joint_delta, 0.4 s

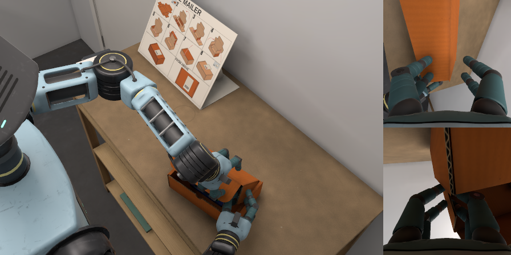R joints -12 35 -23 110 -162 1 104, 502 -138 106, 86 50 -14, -49 87 10, 0, tips 18 -9 132, 19 6 130, -19 9 131, -19 -5 131. L joints 85 -4 -93 90 -125 96 106, 460 -94 196, 50 10 -86, 84 18 51, 55, tips 19 37 131, 19 -35 131, -19 -36 131, -19 37 131. Torso joints 801. Base. Camera 83 -454 1018, 39 50 -77, 79 -61 0

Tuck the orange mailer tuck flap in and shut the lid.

R499502501504502503502500t500505498i500494497m500490495r500504498 L509504534496541516478506t500499501i500494501m500497500r500499500 B500500500
